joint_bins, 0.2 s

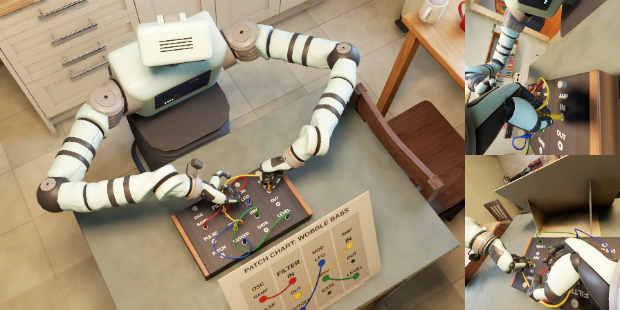R joints 100 73 -60 116 119 -52 109, 507 -27 170, -30 85 -43, 90 11 -43, 15, tips 14 20 90, 14 59 92, 5 36 62. L joints 105 67 -74 100 -64 67 78, 534 69 85, 32 -27 -91, 54 84 -6, 0, tips 11 -31 104, 14 -46 106, 5 -37 54. Torso joints 124. Base. Camera 988 -278 1414, -40 21 -89, 49 87 -2

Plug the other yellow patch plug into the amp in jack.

128 128 128 128 128 128 128 48 128 128 128 128 128 128 128 128 128 127 128 128 129 128 127 129 0 128 128 128 128 128 128 128 128 128 128 128 128 128
